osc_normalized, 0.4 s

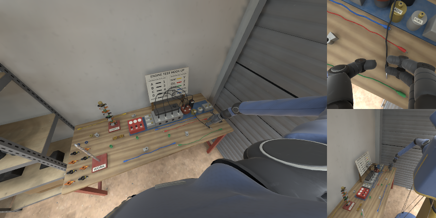R 573 -663 87, 36 15 -92, 40 -92 1, 22, tips 0 -23 159, 15 22 160, -15 21 160. Base. Camera 127 -37 1011, 62 -21 -75, -33 -94 -1

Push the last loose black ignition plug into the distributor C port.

[-0.105, -0.166, -0.138, -0.226, 0.456, 0.126, 0.71, 0.000, 0.000, 0.000, 0.000, 0.000, 0.000, 0.000, 0.000, 0.000, -0.001, 0.000, -0.001]
